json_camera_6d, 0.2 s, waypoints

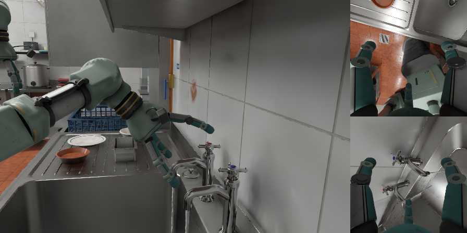R 17 85 599, 70 66 27, -71 70 11, 142, tips 0 -82 147, 71 41 147, -71 41 147. L -570 -96 873, -3 98 21, 83 14 -54, 142, tips 0 82 147, 71 -41 147, -71 -41 147. Camera 1335, 2 -98 -21
{"right": {"position": [0.017, 0.085, 0.599], "rotation": [0.116, 0.267, -0.957, -0.705, 0.701, 0.110], "gripper": 0.142, "thumb": [0.000, -0.082, 0.147], "index": [0.071, 0.041, 0.147], "middle": [-0.071, 0.041, 0.147]}, "left": {"position": [-0.570, -0.096, 0.873], "rotation": [0.555, -0.160, 0.816, 0.832, 0.137, -0.538], "gripper": 0.142, "thumb": [0.000, 0.082, 0.147], "index": [0.071, -0.041, 0.147], "middle": [-0.071, -0.041, 0.147]}}

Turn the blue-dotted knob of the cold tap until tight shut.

{"right": {"position": [0.066, 0.078, 0.597], "rotation": [0.225, 0.215, -0.950, -0.591, 0.806, 0.042], "gripper": 0.142, "thumb": [0.000, -0.082, 0.147], "index": [0.071, 0.041, 0.147], "middle": [-0.071, 0.041, 0.147]}, "left": {"position": [-0.570, -0.096, 0.873], "rotation": [0.555, -0.160, 0.816, 0.831, 0.136, -0.539], "gripper": 0.142, "thumb": [0.000, 0.082, 0.147], "index": [0.071, -0.041, 0.147], "middle": [-0.071, -0.041, 0.147]}}
